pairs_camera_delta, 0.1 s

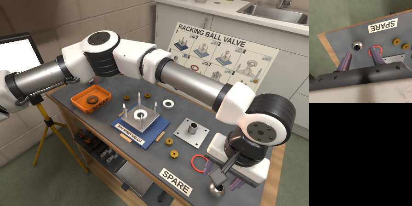R 165 187 412, -6 72 69, -80 -44 40, 56. Camera 504, 5 -73 -69

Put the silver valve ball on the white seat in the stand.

position x=+8 y=+16 z=+6 rotation rx=+0.0 ry=+0.3 rz=-0.4
